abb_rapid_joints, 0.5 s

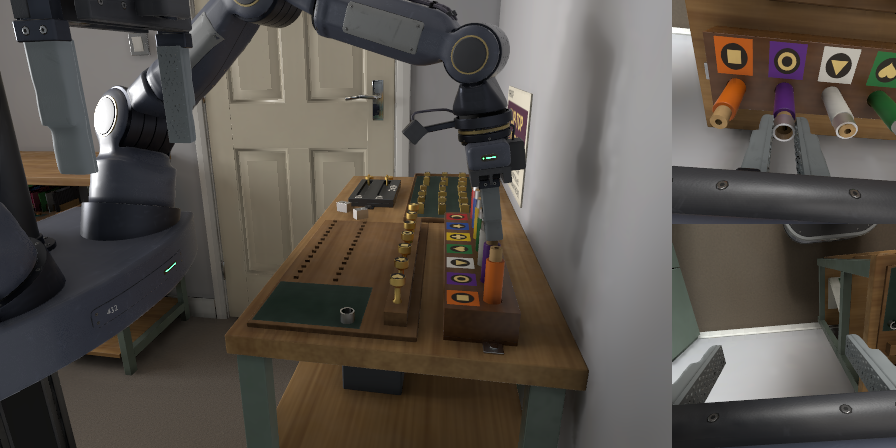R joints -23 2 -16 101 -20 80 11, 377 -252 1091, 0 0 -100, 0 100 0, 110. L joints -23 61 -18 53 -7 64 15, 658 78 924, 16 1 -99, 0 100 1, 18. Torso joints 498. Base. Camera 589 -552 1136, -21 92 -32, 98 21 -3
T_ROB_R: MoveAbsJ [-23.1,2.4,-15.7,100.8,-19.6,80.1,11.4], vmax, fine, tool0;
T_ROB_R: g_MoveTo 110.0;
T_ROB_L: MoveAbsJ [-22.7,61.2,-18.4,52.6,-6.7,63.5,15.5], vmax, fine, tool0;
T_ROB_L: g_MoveTo 18.4;
Set_torso [498.5];
Set_base [0.0,0.0,0.0];

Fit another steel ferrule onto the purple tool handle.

T_ROB_R: MoveAbsJ [-23.1,2.5,-15.7,100.8,-19.6,80.1,11.4], vmax, fine, tool0;
T_ROB_L: MoveAbsJ [-21.9,62.4,-18.0,51.7,-6.3,64.2,15.1], vmax, fine, tool0;
T_ROB_L: g_MoveTo 32.4;
